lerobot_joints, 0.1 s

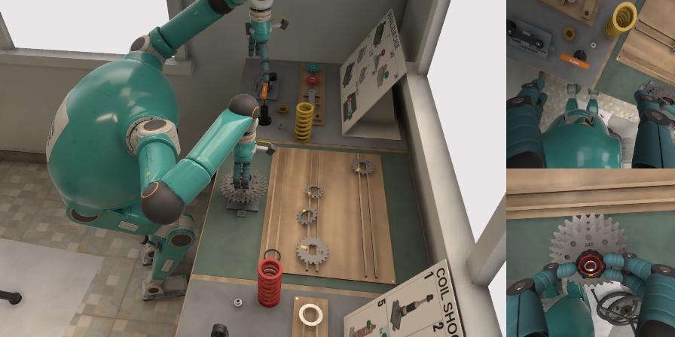R joints 127 122 -63 135 -58 102 -24, 324 -352 83, -2 0 -100, -33 -94 1, 35, tips 0 -27 130, 12 24 131, -12 25 131. L joints 157 33 -66 71 -62 115 -8, 437 -53 251, 0 0 -100, 0 -100 0, 126, tips 0 75 145, 12 -74 147, -12 -74 147. Torso joints 259. Base. Camera 162 -1197 958, 16 70 -70, 98 -22 0
{"right_j1.pos": 126.9, "right_j2.pos": 121.5, "right_j3.pos": -63.4, "right_j4.pos": 134.5, "right_j5.pos": -58.0, "right_j6.pos": 101.8, "right_j7.pos": -23.8, "right_grip.pos": 28, "right_thumb_x.pos": 0.0, "right_thumb_y.pos": -27.0, "right_thumb_z.pos": 129.7, "right_index_x.pos": 11.5, "right_index_y.pos": 24.4, "right_index_z.pos": 131.2, "right_middle_x.pos": -11.5, "right_middle_y.pos": 25.2, "right_middle_z.pos": 130.9, "left_j1.pos": 156.6, "left_j2.pos": 33.4, "left_j3.pos": -65.6, "left_j4.pos": 70.9, "left_j5.pos": -62.3, "left_j6.pos": 114.8, "left_j7.pos": -8.0, "left_grip.pos": 100, "left_thumb_x.pos": 0.0, "left_thumb_y.pos": 75.1, "left_thumb_z.pos": 145.4, "left_index_x.pos": 11.5, "left_index_y.pos": -74.1, "left_index_z.pos": 146.5, "left_middle_x.pos": -11.5, "left_middle_y.pos": -74.1, "left_middle_z.pos": 146.5, "t1.pos": 259.2, "forward.pos": 0.0, "left.pos": 0.0, "turn_left.pos": 0.0}

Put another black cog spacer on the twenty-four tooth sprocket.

{"right_j1.pos": 126.6, "right_j2.pos": 121.7, "right_j3.pos": -63.8, "right_j4.pos": 134.8, "right_j5.pos": -58.4, "right_j6.pos": 101.3, "right_j7.pos": -23.9, "right_grip.pos": 16, "right_thumb_x.pos": 0.0, "right_thumb_y.pos": -21.7, "right_thumb_z.pos": 127.7, "right_index_x.pos": 11.5, "right_index_y.pos": 20.2, "right_index_z.pos": 129.5, "right_middle_x.pos": -11.5, "right_middle_y.pos": 21.0, "right_middle_z.pos": 129.3, "left_j1.pos": 156.6, "left_j2.pos": 33.4, "left_j3.pos": -65.6, "left_j4.pos": 70.9, "left_j5.pos": -62.3, "left_j6.pos": 114.8, "left_j7.pos": -8.0, "left_grip.pos": 100, "left_thumb_x.pos": 0.0, "left_thumb_y.pos": 75.1, "left_thumb_z.pos": 145.4, "left_index_x.pos": 11.5, "left_index_y.pos": -74.1, "left_index_z.pos": 146.5, "left_middle_x.pos": -11.5, "left_middle_y.pos": -74.1, "left_middle_z.pos": 146.5, "t1.pos": 259.2, "forward.pos": 0.0, "left.pos": 0.0, "turn_left.pos": 0.0}
